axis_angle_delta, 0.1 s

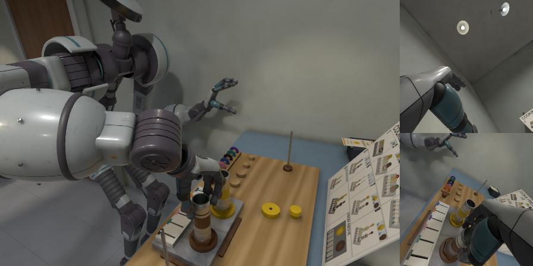R 645 -317 161, 0 -1 -100, 22 98 -1, 48, tips 21 23 153, 34 92 154, 9 92 154. L 477 313 249, 100 -1 -2, -2 9 -100, 119, tips 21 14 152, 30 -130 154, 6 -130 154. Base. Camera 876 -690 543, -47 79 -40, 87 49 -5

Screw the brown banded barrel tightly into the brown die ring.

right position: 0.0 0.2 0.0; rotation: 0.01 0.03 1.00 25.8; gripper: 4.8; thumb: 0.0 0.0 0.0; index: 0.0 -0.1 0.0; middle: 0.0 -0.1 0.0
left position: 0.0 0.0 0.0; thumb: 0.0 0.0 0.0; index: 0.0 0.0 0.0; middle: 0.0 0.0 0.0
base: 0.0 0.0 0.0
